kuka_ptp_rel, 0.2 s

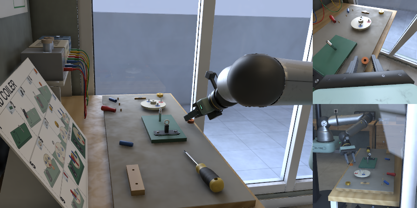R joints -16 82 -74 136 -31 -56 -84, 361 -396 44, 38 -67 -64, -87 -50 0, 40. Torso joints 463. Base. Camera 702 558 429, -20 -92 -32, -98 20 3

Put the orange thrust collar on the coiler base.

PTP_REL {A1 0.11, A2 0.77, A3 0.84, A4 -0.24, A5 1.17, A6 -0.04, A7 -0.13}
